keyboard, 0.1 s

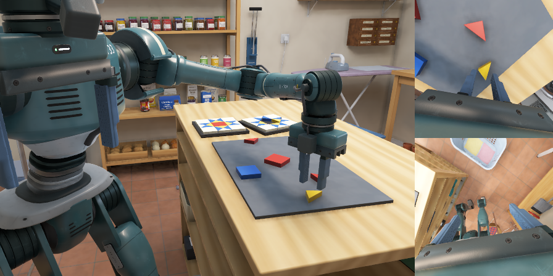R -153 124 313, 0 100 0, -54 0 -84, 110. L 228 324 634, 1 100 0, 63 -1 -77, 34. Base. Camera 376, -1 33 94, 100 2 0

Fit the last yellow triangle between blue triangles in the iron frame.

L> a1 f6
